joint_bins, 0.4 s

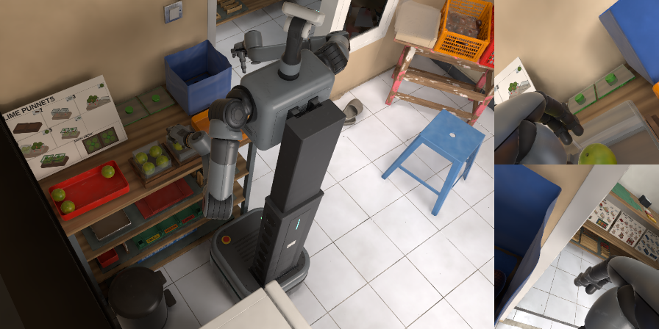R joints 35 56 -63 105 25 -67 83, 574 -207 138, -8 3 -100, 96 -28 -9, 96, tips 17 -13 122, 29 104 124, 6 107 125, -13 40 67. L joints -40 34 -28 121 -49 -39 79, 357 246 98, 29 5 -96, -93 -21 -29, 48, tips 17 -14 124, 27 -80 125, 6 -78 124, -13 -41 62. Torso joints 862. Base. Camera -754 814 1726, 43 -37 -82, -57 -82 7

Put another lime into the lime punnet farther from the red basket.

128 127 128 127 128 128 128 255 128 128 128 128 128 128 128 128 128 128 128 128 127 137 153 153 179 92 117 159 128 133 128 129 124 128 128 122 129 128 128 130 129 128 128 128
